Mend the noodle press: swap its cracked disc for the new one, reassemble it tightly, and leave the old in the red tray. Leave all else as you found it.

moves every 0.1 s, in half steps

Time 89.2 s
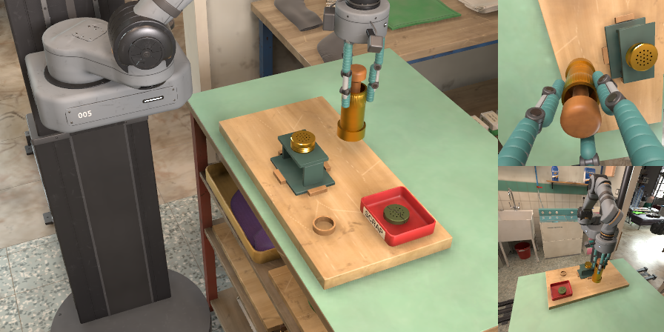C538 R552687554500600500439500421048e501591541

R491430496
R479452488
R466464482
R446478473
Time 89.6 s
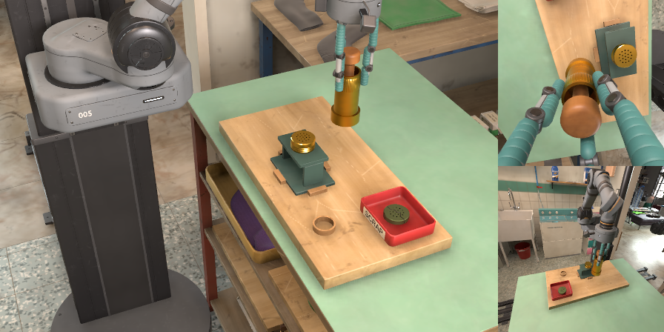C538 R547679551501600500439500421048e494585538

R433488467
R420496458
R416498456
R431502466501500503500
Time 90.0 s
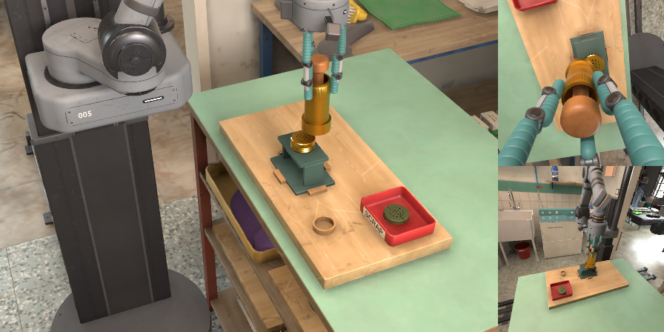C538 R530678543501600500439501421048e480578531

R452506478
R478504490
R494500498
hold
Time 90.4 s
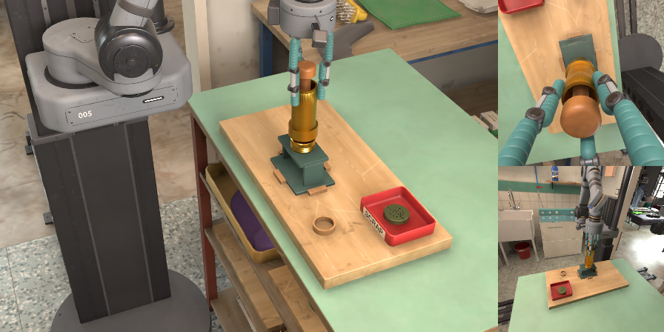C538 R526680541500600500439500421048e476576528

hold
R500502500
R500510500
R500514500
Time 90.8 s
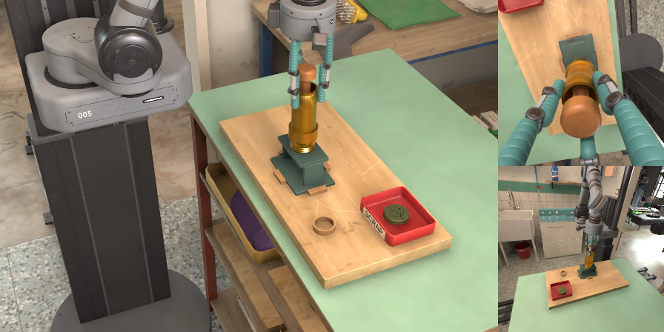C538 R526682541500600500439500421048e477577528

R500514500
R498512499
R498510499
R500504500
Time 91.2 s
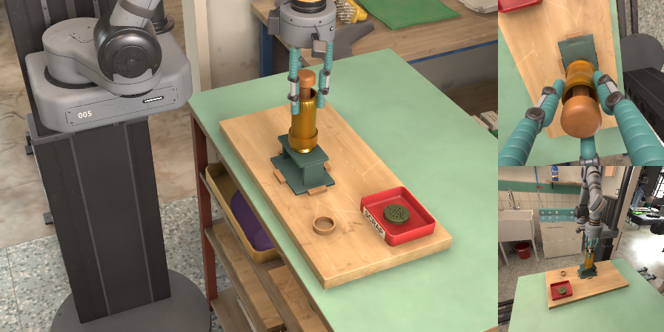C538 R526685541500600500439500421048e479578529

R500500500
hold
hold
R500500500500546500500
R500500500500592500500
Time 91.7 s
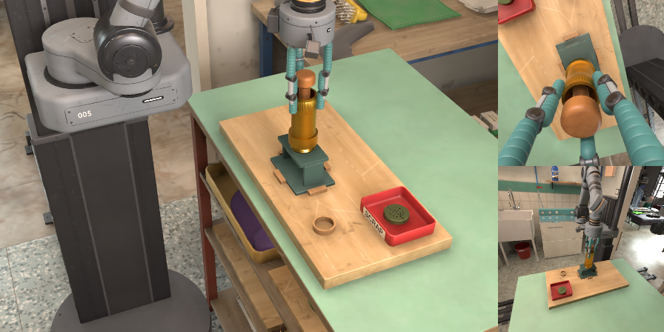C538 R526685541500600500423500437048e479578529

R500500500499610502500
R500500500499612502500
R500500500499614502500
R500500500499612502500
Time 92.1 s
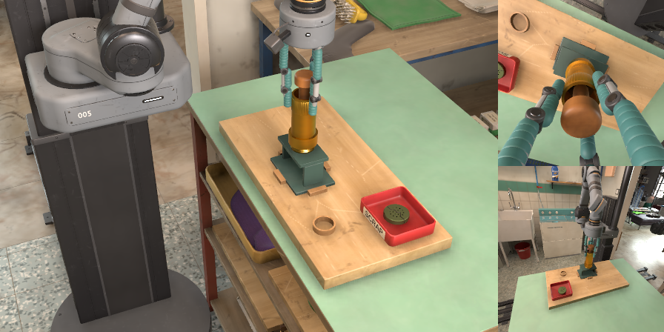C538 R526685541500600501401500514048e479577529

R500500500499612502500
R500500500499612502500
R500500500499612502500
R500500500499612502500
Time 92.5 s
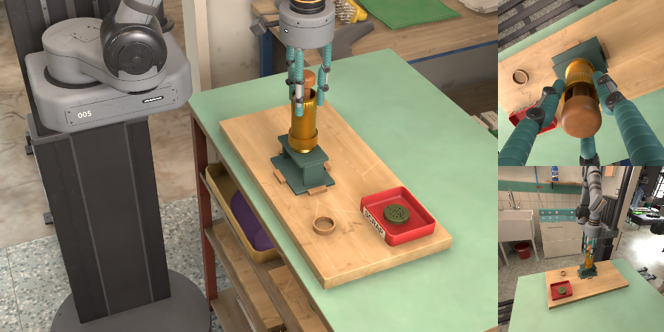C538 R526685541501600501444500583048e479577530

R500500500498612503500
R500500500498612503500
R500500500499614502500
R500500500499614502500
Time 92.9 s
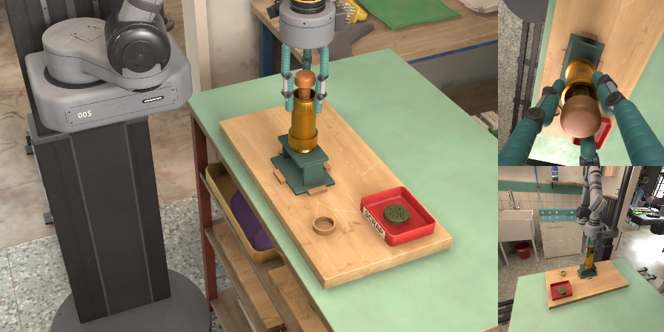C538 R526685541501600500524500597048e479576531

R500500500499612502500
R500500500499612502500
R500500500499612502500
R500500500499612502500
